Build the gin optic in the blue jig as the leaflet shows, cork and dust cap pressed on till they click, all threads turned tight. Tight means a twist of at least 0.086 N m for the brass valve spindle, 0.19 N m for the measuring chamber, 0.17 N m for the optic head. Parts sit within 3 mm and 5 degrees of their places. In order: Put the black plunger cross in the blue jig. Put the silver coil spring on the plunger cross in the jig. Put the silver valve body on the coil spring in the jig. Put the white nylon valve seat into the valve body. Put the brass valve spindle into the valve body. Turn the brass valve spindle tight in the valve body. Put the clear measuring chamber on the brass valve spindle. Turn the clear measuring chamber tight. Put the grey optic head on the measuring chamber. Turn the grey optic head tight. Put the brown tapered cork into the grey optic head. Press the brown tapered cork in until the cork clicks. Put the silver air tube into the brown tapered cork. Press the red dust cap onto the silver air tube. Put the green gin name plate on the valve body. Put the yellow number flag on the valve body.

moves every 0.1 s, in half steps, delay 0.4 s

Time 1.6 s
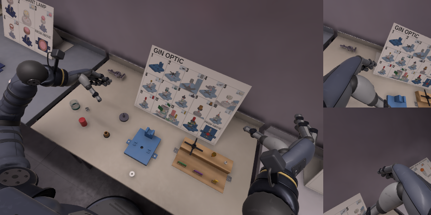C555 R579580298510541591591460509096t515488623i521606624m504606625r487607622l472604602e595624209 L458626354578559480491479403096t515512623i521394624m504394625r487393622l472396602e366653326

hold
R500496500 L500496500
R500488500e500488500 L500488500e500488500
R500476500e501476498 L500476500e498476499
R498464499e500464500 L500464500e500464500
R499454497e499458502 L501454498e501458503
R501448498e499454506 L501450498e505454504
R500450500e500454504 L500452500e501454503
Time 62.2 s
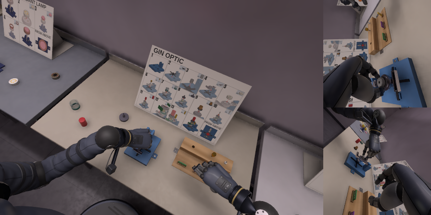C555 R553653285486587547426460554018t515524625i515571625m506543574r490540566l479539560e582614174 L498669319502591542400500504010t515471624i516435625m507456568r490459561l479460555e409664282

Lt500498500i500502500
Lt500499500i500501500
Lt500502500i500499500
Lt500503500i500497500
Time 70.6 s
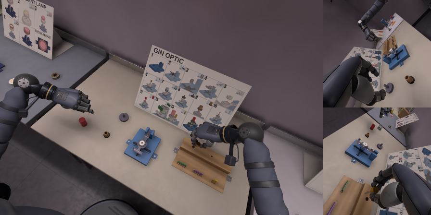C555 R550653315500600500412500547010t516532625i524557625m507557625r490541557l478541552e580616229 L437653345546587515414541530022t515479624i515427625m507457574r490460566l478461559e369652282

R392498511499470502500e460500559
R392502511500470500500m499493497e459498558
R399506510500472500500i499495498
R410508510500474500500t500512496
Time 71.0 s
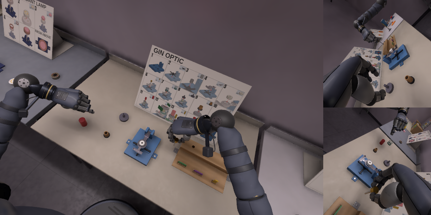C555 R527651317500600500404500526010t515532625i524558625m507558625r490542556l478542551e573618241 L437653345546587515414541530022t515479624i515427625m507457574r490460566l478461559e369652282

R431508508500480500500
R447510505502486501500
R473506501501492503500
R492502499
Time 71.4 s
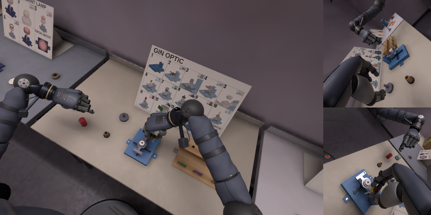C555 R505652320501600500400501506010t515532625i524557625m506557625r490543556l478542551e563618253 L437653345546587515414541530022t515479624i515427625m507457574r490460566l478461559e369652282

hold
hold
hold
R501504498503500499500
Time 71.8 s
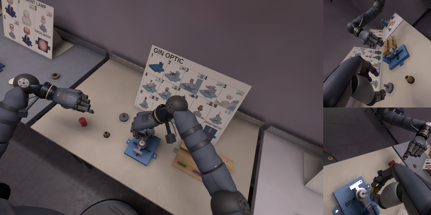C555 R498654320500600500400500498010t515532624i524557625m506557625r490543556l478542551e559619256 L437653345546587515414541530022t515479624i515427625m507457574r490460566l478461559e369652282

R501508494504500500500
R501510494504500502500
R502510496
R501510498
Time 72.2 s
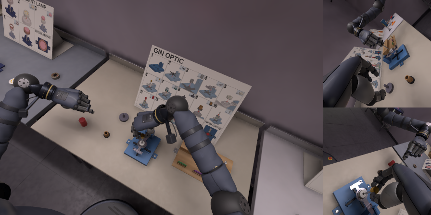C555 R498654320500600501400500499010t515532624i524557625m506557625r490543556l478542551e559619256 L437653345546587515414541530022t515479624i515427625m507457574r490460566l478461559e369652282

R500510500
R500510500
R500512500
R500512500
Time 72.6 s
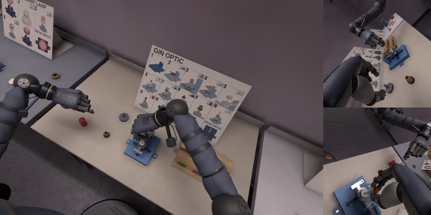C555 R498656319499600502400499498010t515532624i524557625m506557625r490543556l478542551e560621254 L437653345546587515414541530022t515479624i515427625m507457574r490460566l478461559e369652282

R500510500
R500510500
R498510499
R498510499
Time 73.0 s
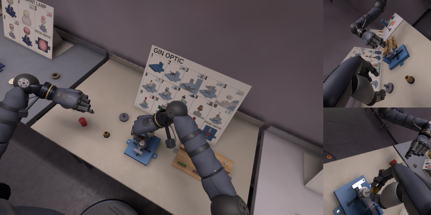C555 R498659320499600502400499499010t515532624i524557625m506557625r490543556l478542551e559622254 L437653345546587515414541530022t515479624i515427625m507457574r490460566l478461559e369652282

R500510500
R500510500
R500510500
R500510500
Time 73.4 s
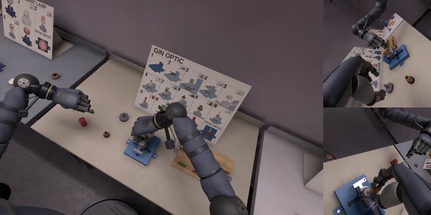C555 R498661320499600502400499499010t515532624i524557625m506557625r490543556l478542551e559623254 L437653345546587515414541530022t515479624i515427625m507457574r490460566l478461559e369652282

R500512500
R500512500
R500510500
R500510500
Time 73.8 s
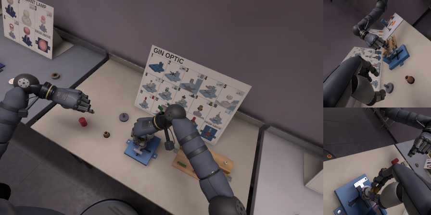C555 R498663320499600502400499498010t515532624i524557625m506557625r490543556l478542551e558624253 L437653345546587515414541530022t515479624i515427625m507457574r490460566l478461559e369652282

R500512500
R500510500
R501508498
hold
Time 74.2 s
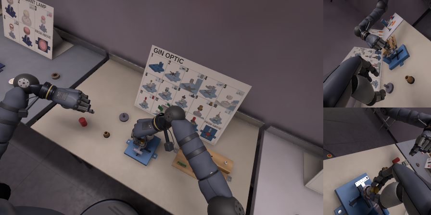C555 R498666320499600502400499499010t515532624i524557625m506557625r490543556l478542551e558625253 L437653345546587515414541530022t515479624i515427625m507457574r490460566l478461559e369652282

hold
R500500500498512499500
R500500500496526498500
R500502500496548498500
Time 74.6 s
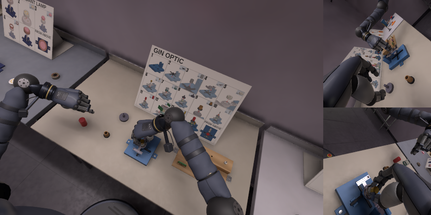C555 R498667320499600502400499499010t515533624i524557625m506557625r490543556l478542551e558626253 L437653345546587515414541530022t515479624i515427625m507457574r490460566l478461559e369652282

R503502499498570499500
R503502499500588500500
R503502499500598500500t501511497m500492496
R501502498500600500500
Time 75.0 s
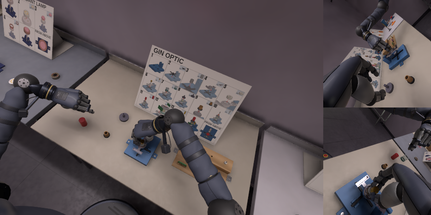C555 R498667320501600500402501518010t515533624i524557625m506557625r490543556l478542551e560627250 L437653345546587515414541530022t515479624i515427625m507457574r490460566l478461559e369652282

R501502498502600501500
R501502498502602501500
R501502498501602498500
R498502499501602498500
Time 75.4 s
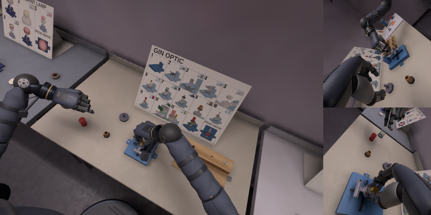C555 R498667320501600499435501576010t515533624i524557625m506557625r490543556l478542551e563632241 L437653345546587515414541530022t515479624i515427625m507457574r490460566l478461559e369652282

R498502499501602498500
R500502500498602499500
R501502498498598499500e413520538
R499500497499574497500
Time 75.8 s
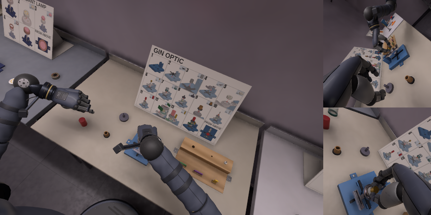C555 R498667320500600500504500600010t515532624i524557625m507557625r490543556l478542551e554641241 L437653345546587515414541530022t515479624i515427625m507457574r490460566l478461559e369652282

R499500497499548497500
R499502497498534499500e470500517
R496500500500530500500e512462541
R493500501500528500500e559398575
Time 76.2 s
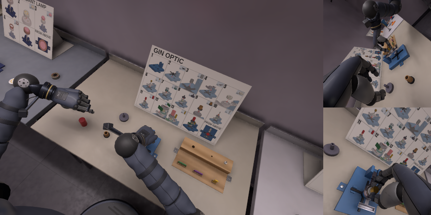C555 R498667320500600501565500576010t515532624i524557625m507557625r490543556l478542551e537647247 L437653345546587515414541530022t515479624i515427625m507457574r490460566l478461559e369651282

R503502499498530499500e557380578
R507502499498534499500e528402561
R503500499497524501500e508440536 L500500500
R501500498
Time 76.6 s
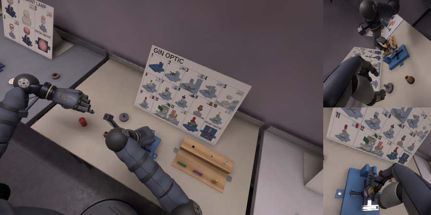C555 R497667320500600501581499559010t515533624i524557625m507557625r490543556l478542551e540637256 L437653345546587515414541530022t515479624i515427625m507457574r490460566l478461559e369651282

R501500498500502500500
R501500498500500500500
hold
Rt501506498i499497499m500496498
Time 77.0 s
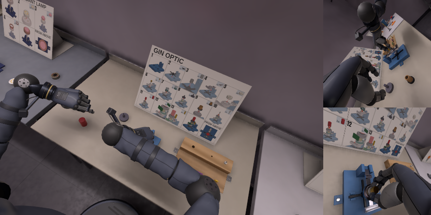C555 R498667320500600500589500545010t516533624i524557625m507557625r490543556l478542551e543623265 L437653345546587515414541530022t515479624i515427625m507457574r490460566l478461559e369651282

Rt500501500i500499500m500499500e503490503
R501500498500498500500t500499500i500501500m500501500
R501500498500496500500t500497500i500503500m500502500e508482506
R500502500500486500500t500496500i500504500m500504500e515478505
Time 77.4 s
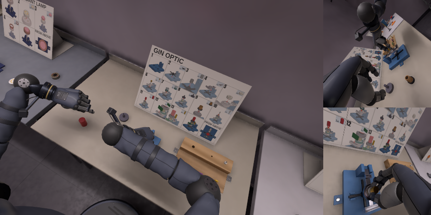C555 R498667320500600500589500545010t516532624i524557625m507557625r490543556l478542551e543623265 L437653345546587515414541530022t515479624i515427625m507457574r490460566l478461559e369651282

R500500500500466500500t500496500i500504500m500504500
R500498500500444500500t500498500i500504500m500505500r500499501l500499501
R502498501500420500500r500499502l500500503
R501500498499404502500t500501500m500503500r500498506l500499504
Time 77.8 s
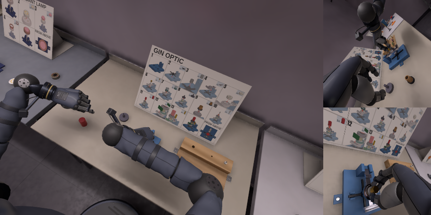C555 R498668319500600500587500549016t516529624i524561625m507560625r490543556l478542551e545619266 L437653345546587515414541530022t515479624i515427625m507457574r490460566l478461559e369652282

R501500498499400502500i500501500r500499504l501497504
R501498498500400500500r500499506l501498505
R500498500500398500500r500499505e562458455
R500498500501400503500e550446466
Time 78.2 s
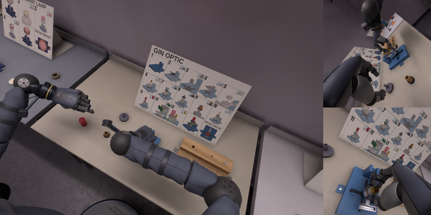C555 R498668319501600499549500587022t516527624i524564625m507565625r490542558l478541554e558614260 L437653345546587515414541530022t515479624i515427625m507457574r490460566l478461559e369652282

R502500501501408503500i499501500l500500502
R502500501499416502500r500500501
R502498501499424502500
R501498503499432502500
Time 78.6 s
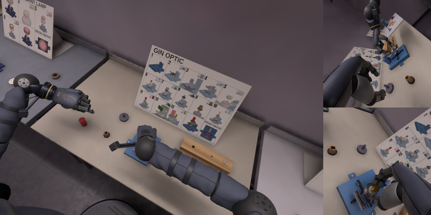C555 R498668319501600500477501597022t516528624i524565625m507566625r490540565l478539558e570605252 L437653345546587515414541530022t515479624i515427625m507457574r490460566l478461559e369651282

R500498504499438502500
R500498504499436502500e488532508
R499498502501432503500e483566503
R501500498501428503500
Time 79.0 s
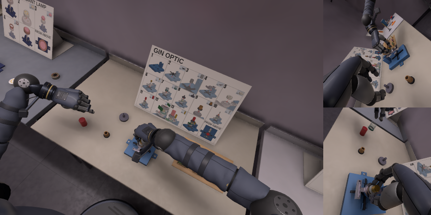C555 R498668319501600500428501569023t516528624i523566625m507566625r490540566l478539560e572594252 L437653345546587515414541530022t515479624i515427625m507457574r490460566l478461559e369651282

R501500498500418500500
R499500502500406500500
R497500503500400500500
R497502501501398498500
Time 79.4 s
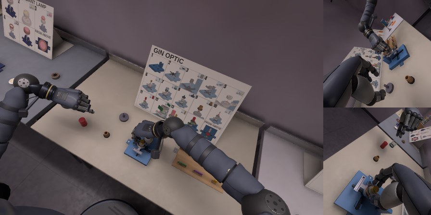C555 R498668319500600500404500527023t516528624i523566625m507566625r490540566l478539560e569603254 L438653345546587515414541530022t515479624i515427625m507457574r490460566l478461559e369651282

R500500500501398498500e411488566
R502500501499400497500
R501498503499410497500
R500500500499426497500
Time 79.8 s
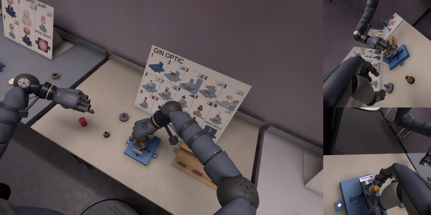C555 R498668320500600500410500457023t516528624i523566625m507566625r490540566l478539560e555607265 L437653345546587515414541530022t515479624i515427625m507457574r490460566l478461559e369651282

R500500500501456498500
R502500501502484496500
hold
hold
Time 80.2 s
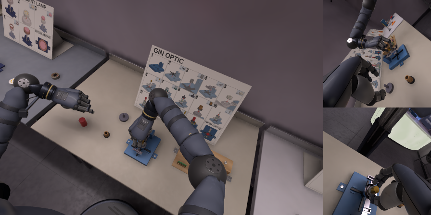C555 R498667320499600499454499411023t516528624i523566625m507566625r490540566l478539560e538604275 L437653345546587515414541530022t515479624i515427625m507457574r490460566l478461559e369651282

Rt499503500i500498500m500497500
Rt499505500i500496500m500495500
R500500500
Rt500505500i500496500m500495500
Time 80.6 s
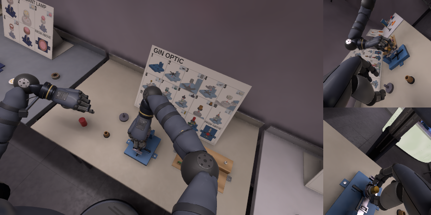C555 R498667320500600500460500408023t516528624i523566625m507566625r490540566l478539560e536604276 L438653345546587515414541530022t515479624i515427625m507457574r490460566l478461559e369651282

R501500498500502500500t500505500i500496500m500495500
Rt500499500i500496500m499500500
R500500500500508500500t500499499i500495500e507494499
R502500501500518500500t501506499i500499500m500497499
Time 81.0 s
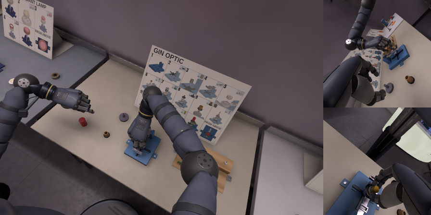C555 R498668320501600500460500408014t515533625i523562625m507561625r490540566l478539560e536604276 L437653345546587515414541530022t515479624i515427625m507457574r490460566l478461559e369651282

R503500499500540500500t501512497i500499499m500494498r500500498l501500498
R503502499500564500500t501510498m500495499r500500497
R503502499502584501500t501510497i499497498m500495498l501500497e579510456
R502502496502598501500m500494498r500500497l501500497
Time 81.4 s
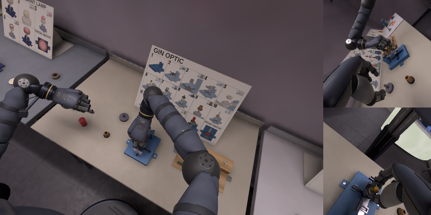C555 R498667320501600500454500411013t515532625i524559626m506560625r490540566l478539560e538603275 L437653345546587515414541530022t515479624i515427625m507457574r490460566l478461559e369652282

R502500496501604503500t501511497i499496499m500493497r500500497
R501500498499604502500t502512497i499495499r500500497l501500498e582504434
R501500498500602500500m499492497r500500497l500500498
R501500498502600501500l500500498e560480448
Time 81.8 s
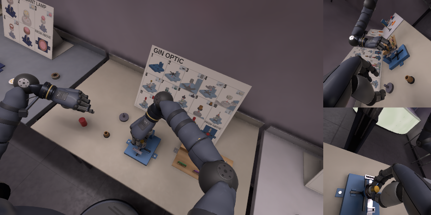C555 R498668320501600500413501451011t515534624i524560625m507560626r490540563l479539557e553606267 L437653345546587515414541530022t515479624i515427625m507457574r490460566l478461559e369651282

R501500498502588501500r500501497l500500498
R501502498502576501500
R498502499502570501500t501512496l500501498
R499502497502568501500e513494486
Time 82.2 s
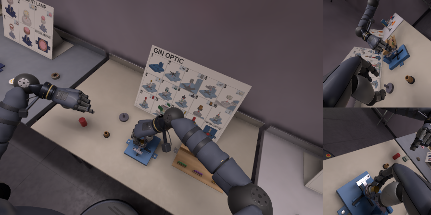C555 R498668320501600500403501524010t515535625i524560625m506560626r490540559l479539554e568604255 L437653345546587515414541530022t515479624i515427625m507457574r490460566l478461559e369651282

R499502497499568502500r499501499
R498502499499568502500
R498502499500578500500r500501499l500501499
R498502499501592498500
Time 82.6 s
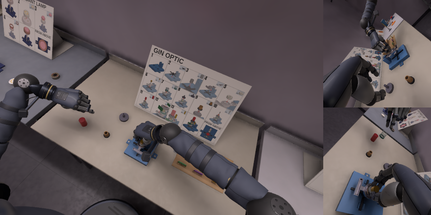C555 R498668319501600500428501570010t515535625i524560625m506560626r490541557l479540552e573600250 L437653345546587515414541530022t515479624i515427625m507457574r490460566l478461559e369651282

R500502500500600500500
R500502500500604500500r500501499l500501500e444550536
R498500499501606498500
R497500501499606497500e418542551
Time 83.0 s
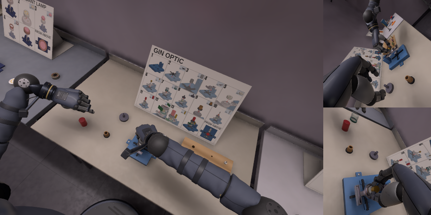C555 R498668319500600500478500598010t515535624i524560625m506560626r490542556l478541551e570608250 L438653345546587515414541530022t515479624i515427625m507457574r490460566l478461559e369651282

R498502499498598499500
R498502499498588499500
R501500498499570497500e439516529
R501500498497548497500e462492527
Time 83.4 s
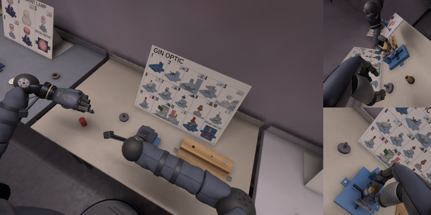C555 R498668319499600501552500586010t515535625i524560625m506560626r490543556l478542551e557619258 L437653345546587515414541530022t515479624i515427625m507457574r490460566l478461559e369651282

R501502498496526498500
R501500498498510499500
R501500498
hold
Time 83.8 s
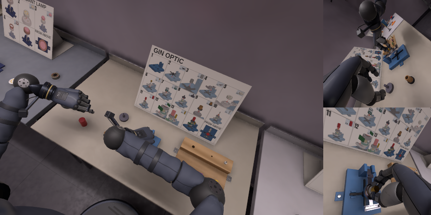C555 R498668320500600501587499549010t515535625i524560625m506560626r490543556l478542551e544622265 L437653345546587515414541530022t515479624i515427625m507457574r490460566l478461559e369651282

Rt501510497
Rt500505499i500498500m500497499e503490503
Rt500499500i500501500m500501500
R500500500500498500500t500498500i500502500m500502500e506484505
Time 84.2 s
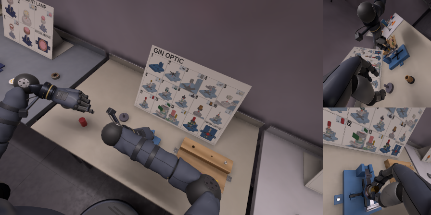C555 R498668319501600500589499545010t515535625i524560625m506560626r490543556l478542551e543622265 L437653345546587515414541530022t515479624i515427625m507457574r490460566l478461559e369651282

R500502500500494500500t500497500i500503500m500503500e508480506
R501500498500480500500t500496500i500504500m500504500e520478500
R501498498499462502500t500495500i500504500m500505500r500498502l500499501
R501500498499436502500i500502500r500498506l501498505
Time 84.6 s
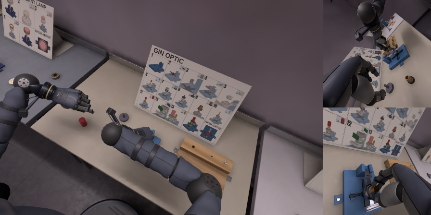C555 R498668319501600500589499546013t515533625i524561626m506561626r490543556l478542551e544620266 L437653345546587515414541530022t515479624i515427625m507457574r490460566l478461559e369651282

R501500498500414500500t500498500i500501500m500501500r500498505l500499504
R503498499500402500500r499501505l501498504
R503498499500398500500m500499499r500500505l501499504
R503500499499398502500l501499504
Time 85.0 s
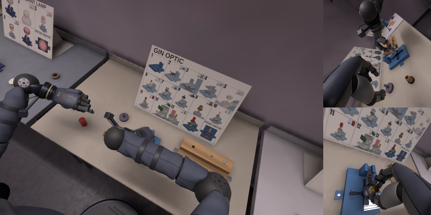C555 R498668319500600500573500569023t515528625i524565626m506566626r490541558l478541552e551615264 L437653345546587515414541530022t515479624i515427625m507457574r490460566l478461559e369651282

R500500500499398502500r500499503l500500502e558456458
R500498500501404503500l500500501
R502498501501410503500l500500501e528440486
R502498501499418502500
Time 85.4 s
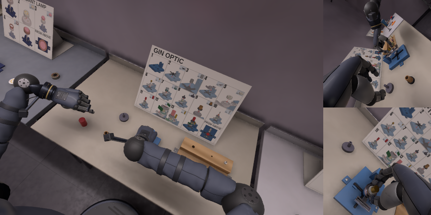C555 R498668319501600499508501600023t515528625i524565626m506565625r490541565l479539558e566608255 L437653345546587515414541530022t515479624i515427625m507457574r490460566l478461559e369651282

R501496503499428502500
R501498503501438503500
R502498505502440501500
R501498503500436500500e491550500
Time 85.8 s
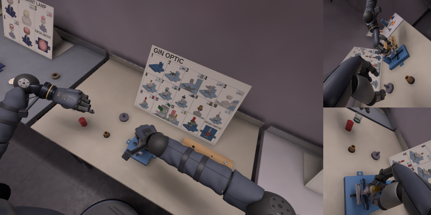C555 R498668319501600499444501583023t515527625i524565626m506565625r490540566l479539559e572596252 L438653345546587515414541530022t515479624i515427625m507457574r490460566l478461559e369651282

R499500502499430502500e484586497
R501502498499426502500e472578509
R500500500500414500500
R499500502500404500500
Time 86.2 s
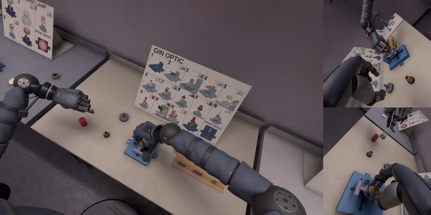C555 R498667320501600500413501549023t515528625i524565626m506565625r490540566l479539560e571596253 L437653345546587515414541530022t515479624i515427625m507457574r490460566l478461559e369651282

R498500504500398500500
R497500501500398500500e418490566
R497500501501398498500
R502500501501402498500
